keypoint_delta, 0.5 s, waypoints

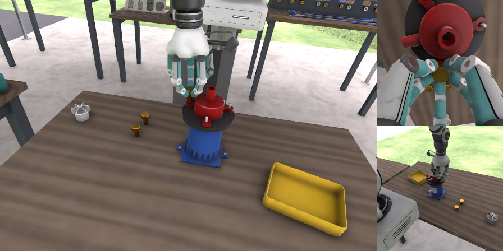R 24 283 528, 9 99 -5, -96 8 -26, 20, tips 0 -18 146, 19 -5 147, 11 15 147, -10 14 146, -16 -6 146. Base. Camera 475, 4 60 80, 100 -7 0

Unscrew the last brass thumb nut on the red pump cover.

R500499500468504514533496485t500518490i472505481m483476480r516481484l523509485 B500500500
